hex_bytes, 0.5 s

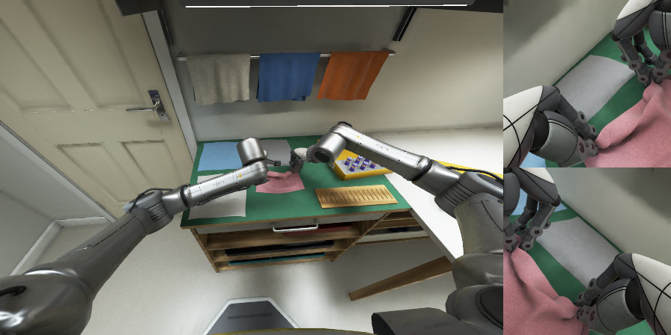R 188 540 509, -4 100 -1, -27 0 96, 0, tips 19 51 132, 28 59 137, 6 64 133, -11 56 132. L 42 539 500, 4 100 0, -20 1 -98, 0, tips 18 -47 134, 27 -58 137, 6 -61 132, -11 -55 132. Base. Head -4 45. Camera 563, 0 72 70, 100 0 0

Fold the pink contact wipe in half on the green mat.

8057C782E800800800FFF80080080080080080080080080080080080081883683F800800800FFF800800800800800800800800800800800800800800800800800
